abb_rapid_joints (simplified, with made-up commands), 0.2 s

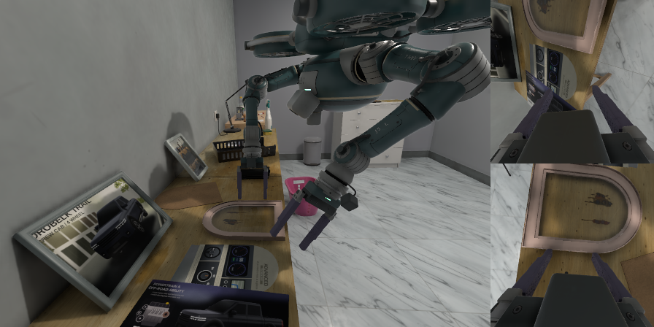R joints 82 3 -135 76 -92 19 -172, 351 40 28, 14 40 -91, 95 -32 0, 80. L joints 57 82 -106 109 11 -24 -8, 337 351 64, 60 -4 -80, -80 0 -60, 80. Torso joints 573. Camera 522 785 409, -19 -93 -32, -97 22 -5
T_ROB_R: MoveAbsJ [82.2,3.2,-135.2,76.3,-91.9,18.9,-172.2], v10, fine, tool0;
T_ROB_R: g_MoveTo 80.0;
T_ROB_L: MoveAbsJ [56.8,82.2,-105.6,108.5,11.4,-24.1,-8.0], v10, fine, tool0;
T_ROB_L: g_MoveTo 80.0;
Set_torso [573.4];

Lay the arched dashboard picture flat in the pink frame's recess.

T_ROB_R: MoveAbsJ [84.1,7.4,-132.4,80.5,-96.9,21.8,-166.6], v100, fine, tool0;
T_ROB_L: MoveAbsJ [49.3,79.1,-102.4,100.4,-3.8,-17.6,1.8], v200, fine, tool0;
